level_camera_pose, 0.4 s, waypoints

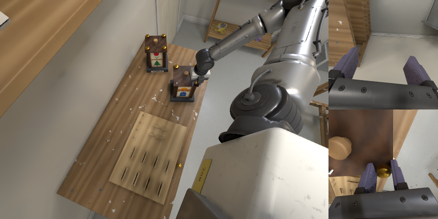R 183 639 424, 0 100 0, 100 0 8, 32. L -346 570 -460, 0 100 0, -46 0 -89, 94. Base. Head -62 68. Camera 857, 0 93 37, 100 0 0
R546660356500600500600500508032 L413642135500600500454500411094 B500500500 E500500

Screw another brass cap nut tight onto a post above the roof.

R546660356500600500600500501000
